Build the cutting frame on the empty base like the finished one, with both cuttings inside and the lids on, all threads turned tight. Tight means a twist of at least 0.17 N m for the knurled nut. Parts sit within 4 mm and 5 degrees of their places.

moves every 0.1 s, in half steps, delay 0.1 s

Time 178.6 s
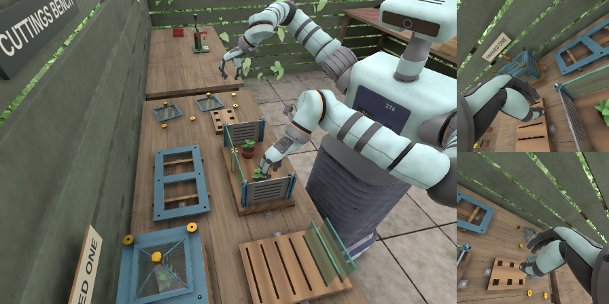C544 R501600457500600500405500530029t513519604i520560605m506560605e559560518 L528618354500600503582498558017t513475604i520446605m505447605e603581315

hold
hold
hold
L518502479500506500500t500502500i500498500m500498500
L533508460500510500500
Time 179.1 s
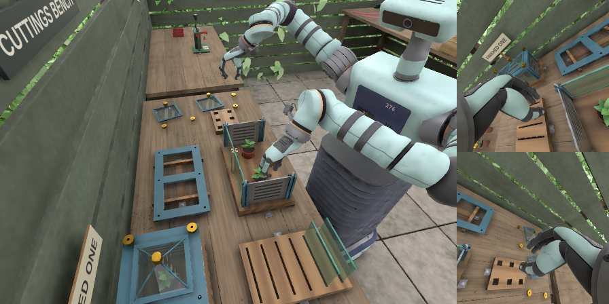C544 R501600458500600500405500530029t513519604i520560605m506560605e559560517 L530619353500600503583498556017t513476604i520446605m505446605e604582313

L547512442499514502500
L554516430498518499500
L559518423498520499500
L561518420498522499500
L562520418498522499500
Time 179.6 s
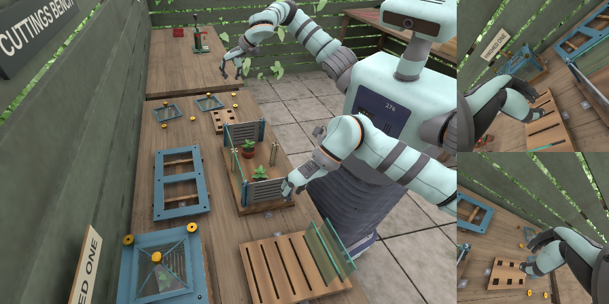C544 R502600457500600500405500530029t513519604i520560605m506560605e559560518 L544624333500600502591499541020t513477604i520444605m505445605e625589297

L561520420498520499500
L556522426498520499500
L549526438500518500500
L534532456500514500500
L520536474498512499500
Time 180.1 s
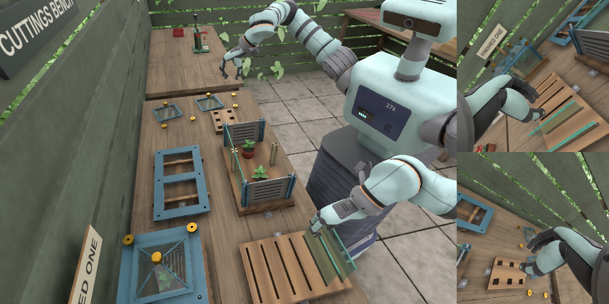C544 R502600457500600500405500530029t513519604i520560605m506560605e559560518 L558633314500600501597500523020t513477604i520444605m505445605e648593289

L511530490498508499500
L505520498
L502510501
hold
hold
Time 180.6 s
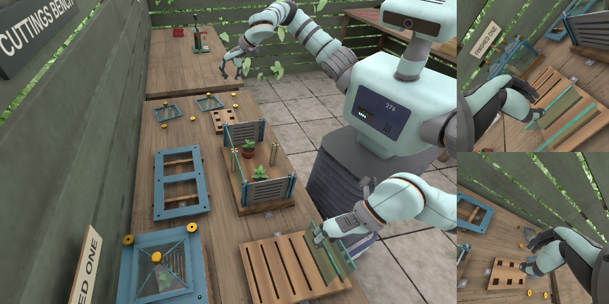C544 R502600457500600500405500530029t513519604i520560605m506560605e559560517 L559637313500600500598500521020t513477604i520444605m505445605e650595289

hold
hold
hold
L499496502
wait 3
L508510501500502500500
